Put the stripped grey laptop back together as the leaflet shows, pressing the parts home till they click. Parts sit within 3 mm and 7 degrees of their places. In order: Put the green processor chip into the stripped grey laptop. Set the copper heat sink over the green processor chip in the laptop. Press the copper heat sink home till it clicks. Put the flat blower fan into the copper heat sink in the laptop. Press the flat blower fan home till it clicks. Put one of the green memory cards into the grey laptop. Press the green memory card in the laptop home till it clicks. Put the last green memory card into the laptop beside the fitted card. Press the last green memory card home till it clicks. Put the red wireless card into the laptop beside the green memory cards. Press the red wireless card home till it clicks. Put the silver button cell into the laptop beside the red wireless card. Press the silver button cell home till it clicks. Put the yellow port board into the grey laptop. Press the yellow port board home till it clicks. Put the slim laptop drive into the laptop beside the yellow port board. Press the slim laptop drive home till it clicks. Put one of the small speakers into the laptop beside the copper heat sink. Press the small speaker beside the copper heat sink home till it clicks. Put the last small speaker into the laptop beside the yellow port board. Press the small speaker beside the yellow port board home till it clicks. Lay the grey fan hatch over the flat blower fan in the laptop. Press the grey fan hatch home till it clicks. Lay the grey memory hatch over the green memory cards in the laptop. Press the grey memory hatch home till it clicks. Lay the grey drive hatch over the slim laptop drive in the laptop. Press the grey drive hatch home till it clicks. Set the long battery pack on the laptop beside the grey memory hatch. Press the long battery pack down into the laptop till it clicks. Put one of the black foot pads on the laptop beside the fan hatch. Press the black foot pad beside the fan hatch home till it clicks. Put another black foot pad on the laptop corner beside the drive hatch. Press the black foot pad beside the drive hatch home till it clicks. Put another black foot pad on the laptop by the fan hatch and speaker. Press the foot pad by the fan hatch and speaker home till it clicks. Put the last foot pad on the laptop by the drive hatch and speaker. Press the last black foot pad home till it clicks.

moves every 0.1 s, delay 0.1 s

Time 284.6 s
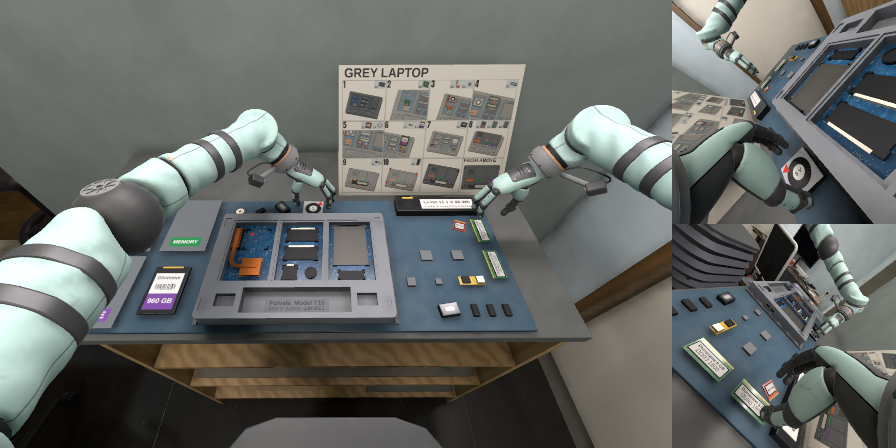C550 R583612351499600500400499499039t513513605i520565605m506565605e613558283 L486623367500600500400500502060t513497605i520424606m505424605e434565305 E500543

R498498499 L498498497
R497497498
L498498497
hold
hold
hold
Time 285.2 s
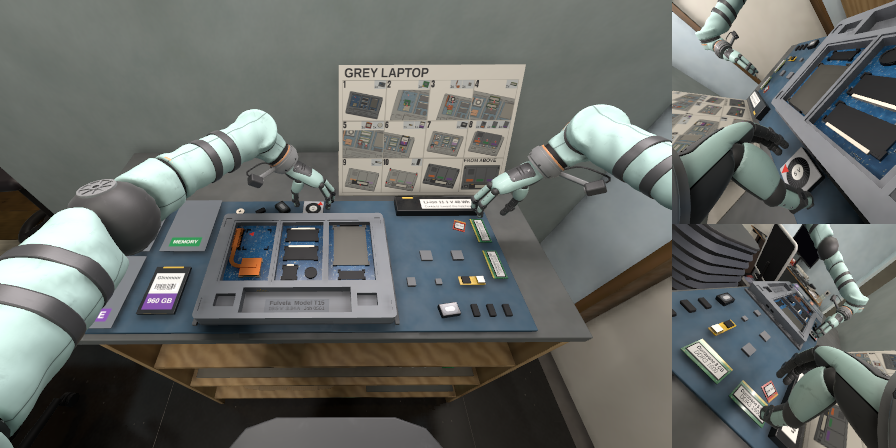C550 R582612351500600500400500499039t513513605i520565605m506565605e613558283 L486623367500600500400500502060t513497605i520424606m505424605e433565305 E500543

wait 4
L499501499
L499504499
L499506498
L499506498
L499504498
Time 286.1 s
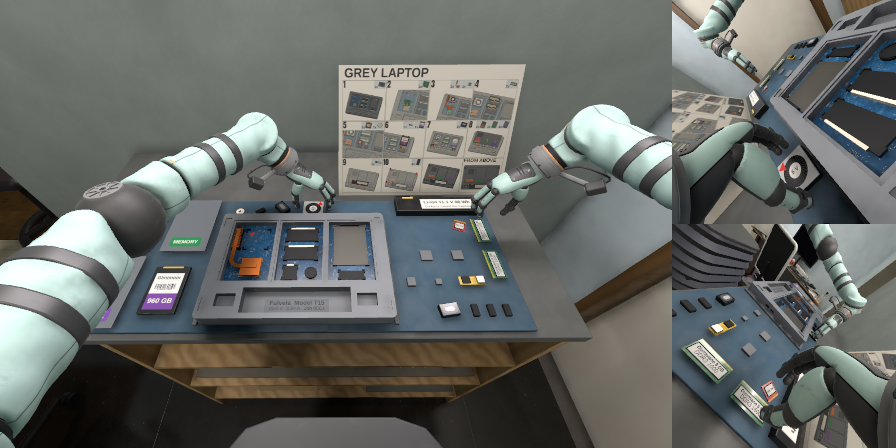C550 R582612351500600500400500499039t513513605i520565605m506565605e613558283 L486625367500600500400500502060t513497605i520424606m505424605e435566304 E500543

L499502498
hold
hold
hold
Lt500497500i500504500m500505500
hold
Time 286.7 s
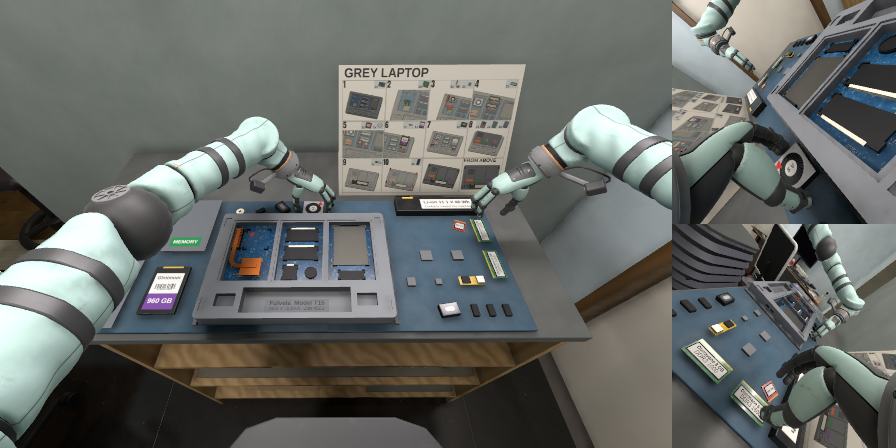C550 R582612351500600500400500499039t513513605i520565605m506565605e613558283 L486627367500600500400500502060t513497605i520424606m505424605e436567304 E500543

Lm500505500
Lt500497500i500504500m500505500
Lt500497500i500504500m500505500
Li500504500m500505500
Lt500497500i500504500m500505500
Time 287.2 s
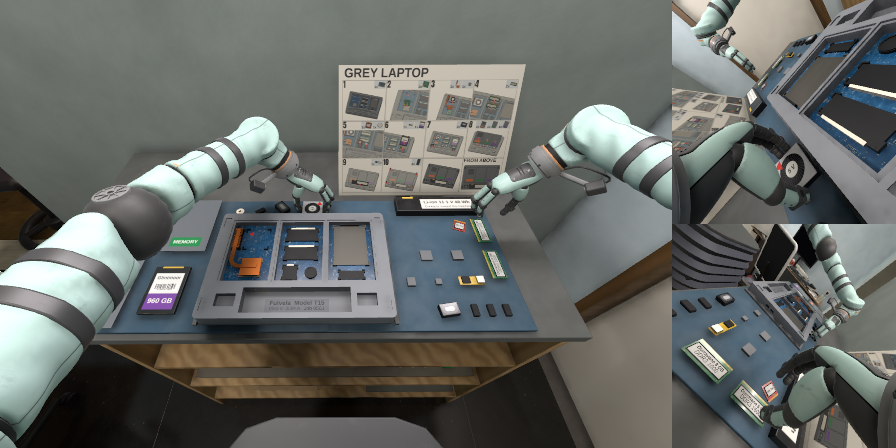C550 R582612351500600500400500499039t513513605i520565605m506565605e613558283 L486627367500600500400500502049t513493605i520431606m505432605e436567304 E500543

Lt500502500i500505500m500499500
Li500505500m500499500
Lt500497500i500500499m500502500
Lt500490500i500501500m500506499
Lt501484498i500503499m500508498
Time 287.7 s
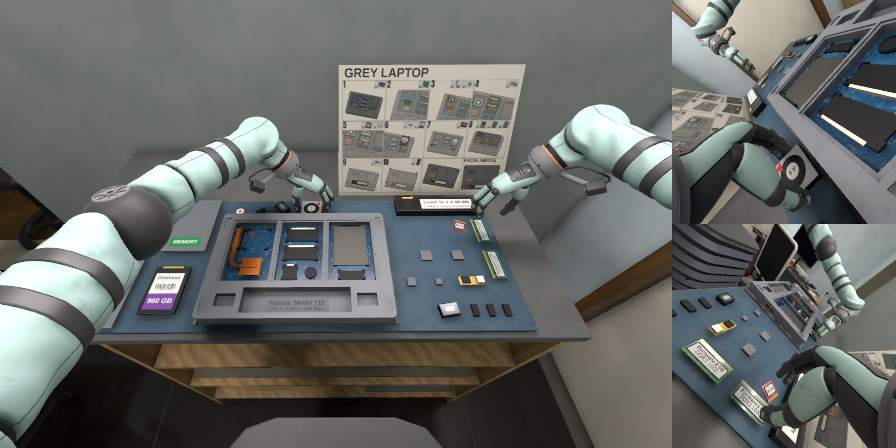C550 R582612351500600500400500499039t513513605i520565605m506565605e613558283 L486627367500600500400500502048t513494605i520434605m505433606e436567304 E500543

L499497497i500506499
L499495497t501486498i499507499m500508498
L498488497500499500500
L497478497500498500500t500486499
L494472495500492500500e474482501
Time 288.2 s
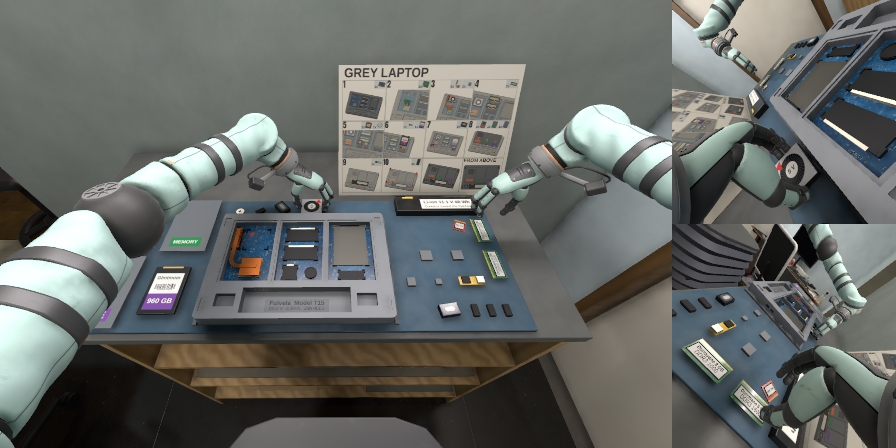C550 R582612351500600500400500499039t513513605i520565605m506565605e613558282 L485622367500600500400500501046t513492604i520434605m505434605e432565304 E500543

L489471490500484500500
L484474485500478500500
L482479484500475500500
L482485483500473499500
L482489483500472499500
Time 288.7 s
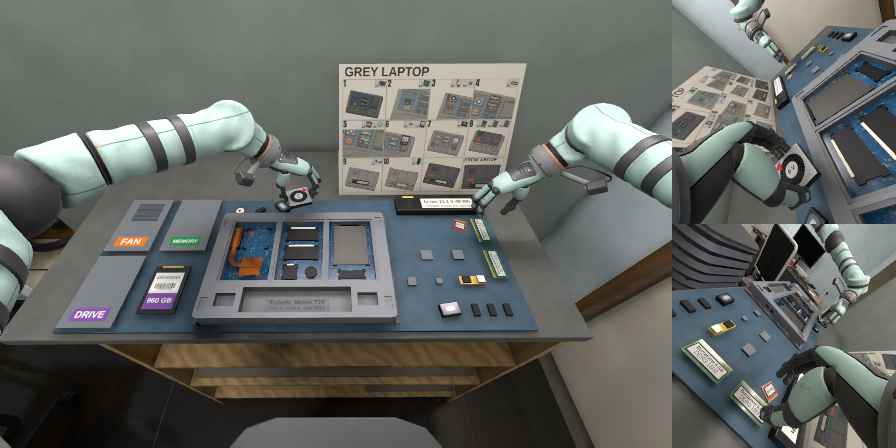C550 R582611351500600500400500499039t513513605i520565605m506565605e614557282 L479610361499600501406499465046t513492604i520434605m505434605e412553301 E500543

L482492483499472499500
L483494483499473500500
L483496484499473500500
L482499484499472500500
L482501483500471500500
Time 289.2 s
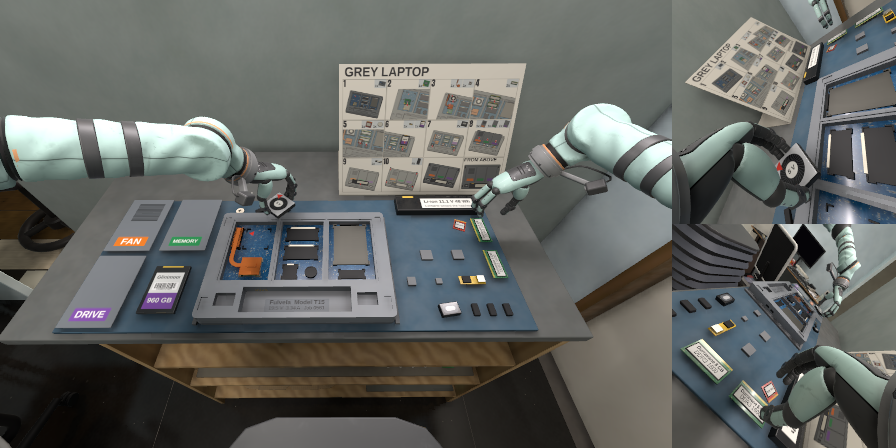C550 R582612351500600500400500499039t513513605i520565605m506565605e614557283 L469608352500600500437500422046t513492604i520434605m505434605e399537294 E500543

L482502484500471500500
L483504485500473500500
L484506486500475500500
L486508488500477500500
L489510489500482500500
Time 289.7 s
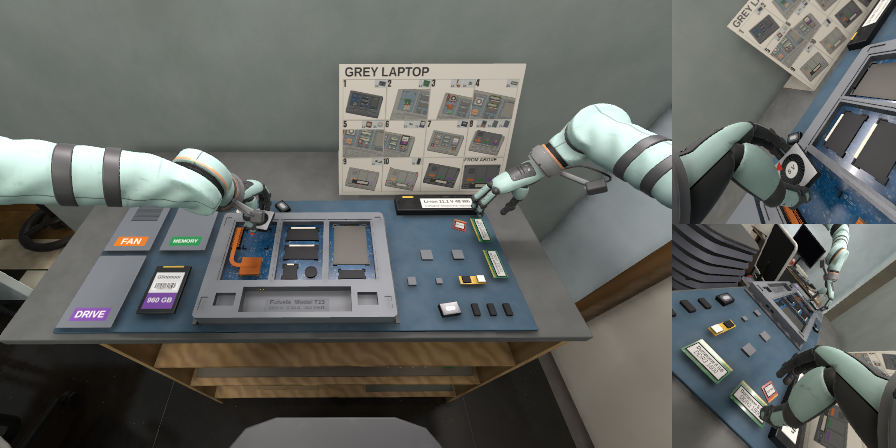C550 R582611351500600500400500499039t513513605i520565605m506565605e614557283 L460611344500600500484500401046t513492604i520434605m505434605e394537290 E500543

L492510492500488500500
L495509495500493500500
L498507497499496500500
L500504499
L500501499500500500500
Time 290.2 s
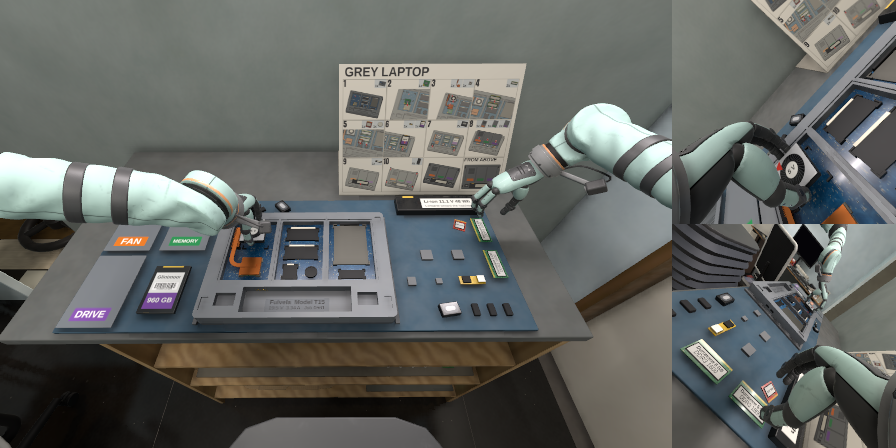C550 R582611351500600500400500499039t513513605i520565605m506565605e614557283 L457616342500600500501500400046t513492604i520434605m505434605e394540290 E500543

hold
hold
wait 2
L500499500
hold
hold
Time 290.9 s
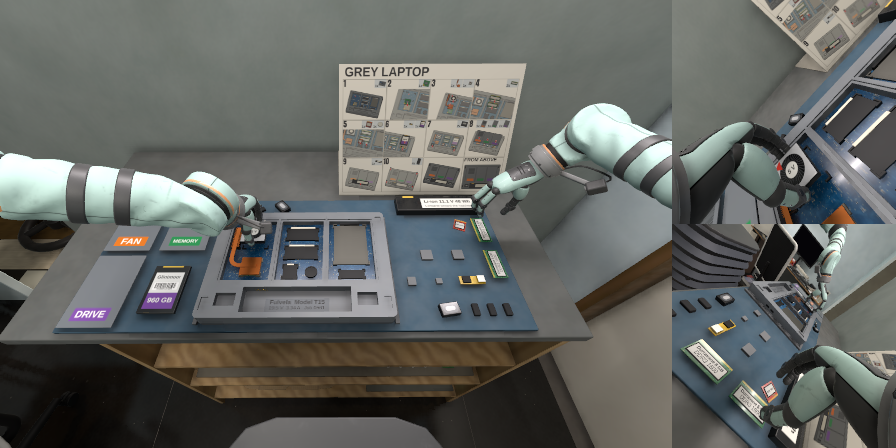C550 R582611351500600500400500499039t513513605i520565605m506565605e614557283 L457617342500600500501500400046t513492604i520434605m505434605e395540291 E500543

hold
L500501500501501500500e501500501
L500504501501503499500e501502501
L499506501
L499508499
L500506499
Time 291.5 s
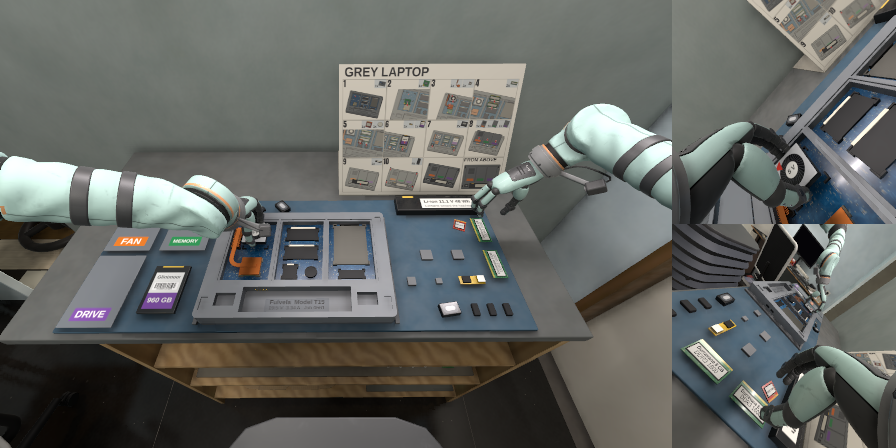C550 R582612351500600500400500499039t513513605i520565605m506565605e614557283 L457619343501600500498500400046t513492604i520434605m505434605e395541291 E500543

L500503499
hold
hold
L499499499t501489500i500505500m500506499
L499500499t500496500i500502500m500502500
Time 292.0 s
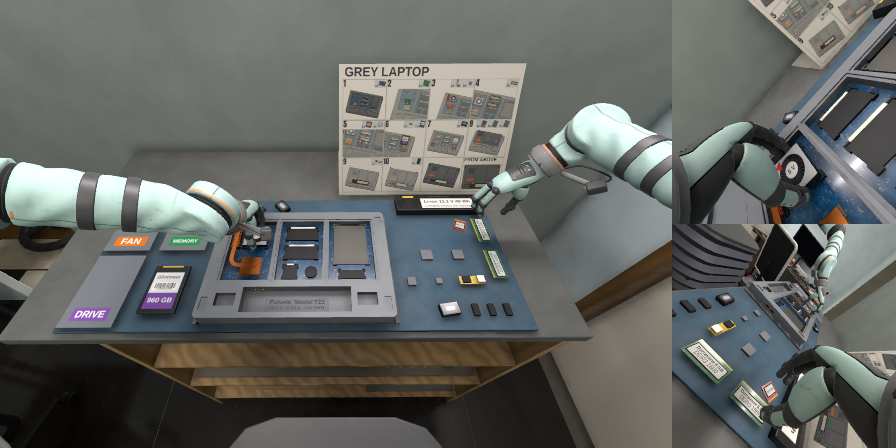C550 R582611351500600500400500499039t513513605i520565605m506565605e614557283 L457621343501600501498501400046t513492604i520434605m505434605e395543291 E500543

Lt500501500i500499500m500499500
L500498499t500501500m500499500
L500496499t500501500i500498500m500498500
L500493499t500502500i500497500m500497500
L499490499t500503500i500496500m500496500
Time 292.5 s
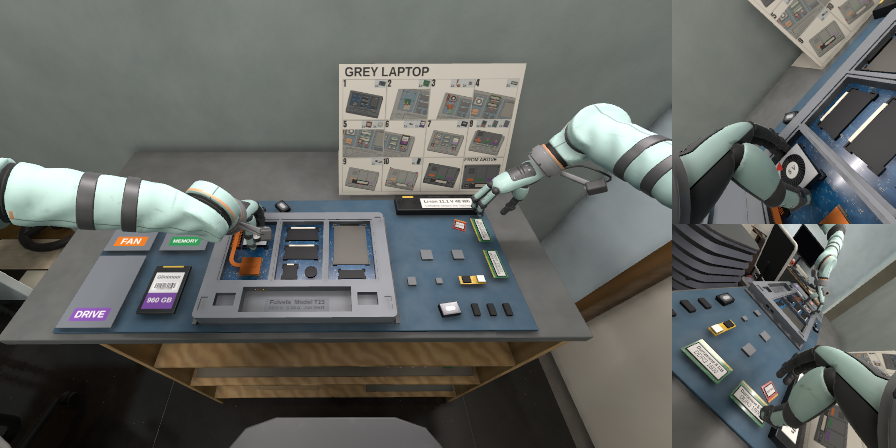C550 R582611351500600500400500499039t513513605i520565605m506565605e614557283 L457620343501600501498501400050t513494605i520432605m505432605e395543291 E500543

L499489499t500502500i500496500m500495500
L500492498t500499500
Lm500498500
L499499499
hold
hold
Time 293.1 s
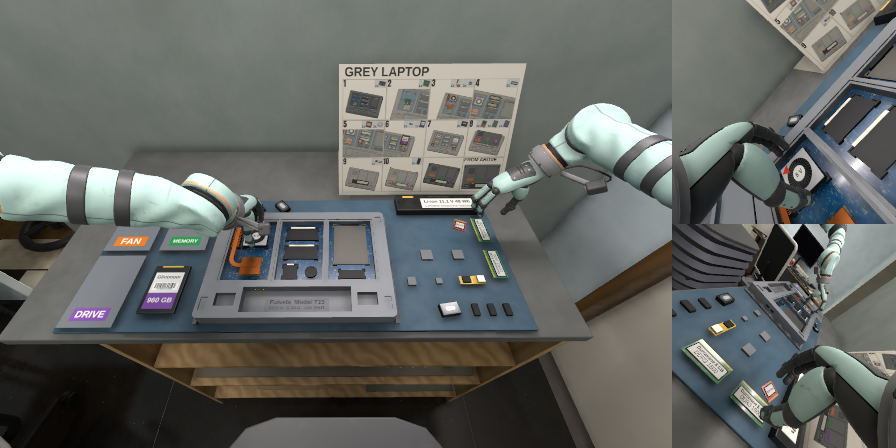C550 R582611351500600500400500499039t513513605i520565605m506565605e614557283 L457617342501600501498501400055t513495605i520428605m505427605e394541291 E500543

hold
L499498506504500500500
L499498514509500500500
L499498516511500501500
L499498515511500500500
L499500508507500500500
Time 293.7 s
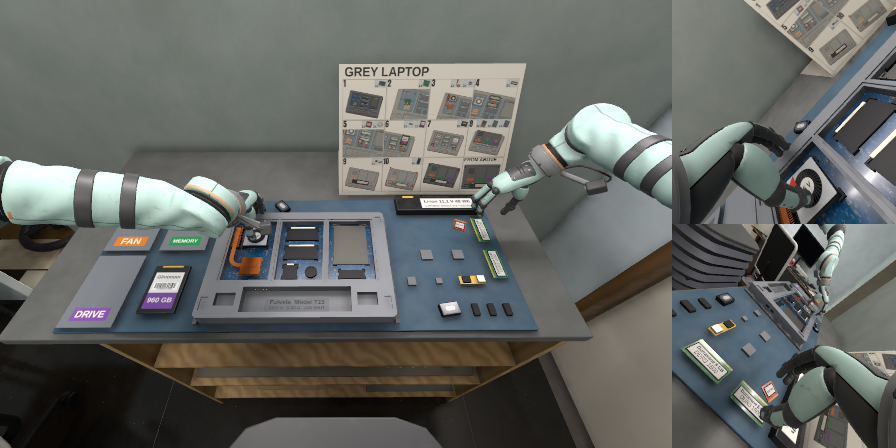C550 R582611351500600500400500499039t513513605i520565605m506565605e614557283 L457617348500599511498511401055t513495605i520428605m505427605e395543291 E500543

L499502501
L500506499
L500510499
L499514499e504508503
L498516500
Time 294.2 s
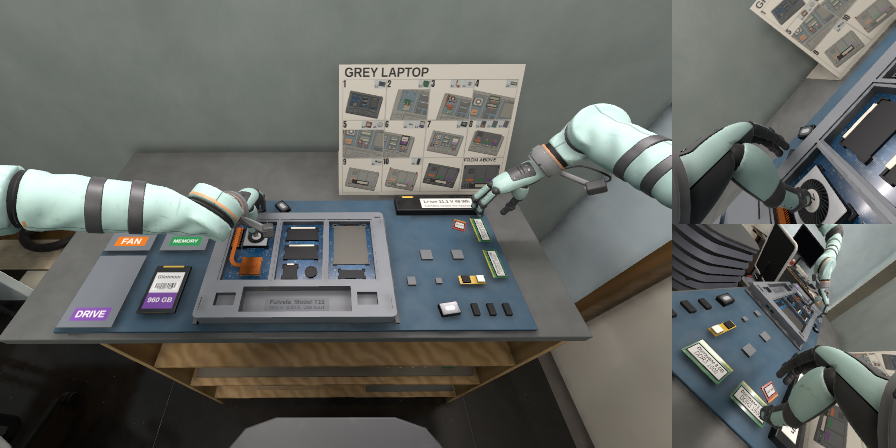C550 R582611351500600500400500499039t513513605i520565605m506565605e613558283 L457618351500599517498517401054t512494604i520428605m505427605e395546292 E500543

L498517500
L497515501
L497508501t504503501
L497500501
L497491501t504504501
